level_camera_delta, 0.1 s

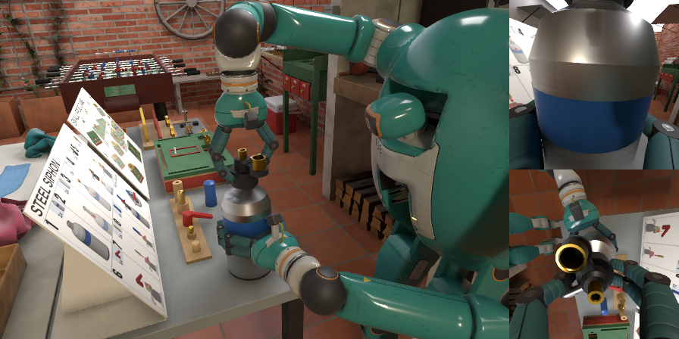R -31 276 579, 0 100 1, -96 0 -30, 43, tips 0 -30 145, 12 30 146, -12 29 146. L -42 405 600, -56 0 83, 83 -1 56, 74, tips 0 46 145, 12 -45 146, -12 -45 146. Base. Camera 501, -2 43 90, 100 4 0

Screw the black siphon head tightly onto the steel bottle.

R499500501500555501485t500527490i500479494m500479494 L500501500500500500485t500473497i500525496m500525496
